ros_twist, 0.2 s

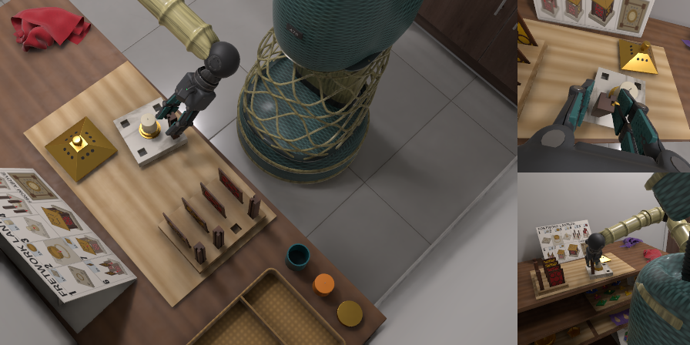R 673 -39 119, 64 -20 -75, -30 -95 0, 42. Camera 1115 534 1506, -32 -21 -92, -65 76 6

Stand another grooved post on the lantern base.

twist: {linear: {x: 0.000, y: 0.000, z: 0.000}, angular: {x: 0.00, y: 0.00, z: 0.00}}
gripper: {position: 0.042}
